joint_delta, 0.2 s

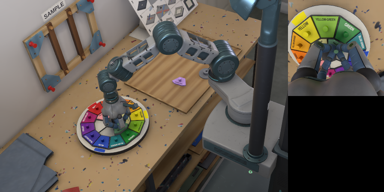R joints 27 -75 44 82 0 55 -15, 515 270 56, 0 0 -100, 45 89 0, 10, tips 0 -14 156, 14 0 156, 0 15 156, -14 0 156. Torso joints 577. Base. Camera -376 1017 1388, 48 -50 -72, -80 -58 -13

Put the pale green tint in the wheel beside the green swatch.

R500500506501500493482490t500504498i494499497m500495497r506499497 B500500500
